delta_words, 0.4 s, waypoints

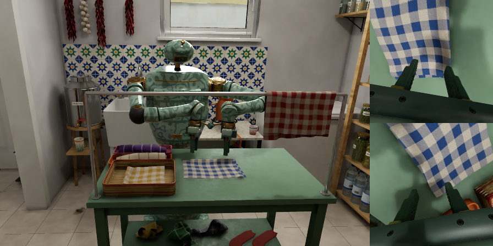R 54 527 1223, -4 98 -18, -29 -18 -94, 51. L 218 525 1193, -2 99 -16, 28 16 95, 50. Base. Camera 596, 0 30 95, 100 -2 0

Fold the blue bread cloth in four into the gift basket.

R right 16 up 7 near 1 tipaway 4 cw 16 tipright 1 open 6 L left 14 up 8 near 43 tipaway 4 cw 16 tipright 1 open 8 B500500500
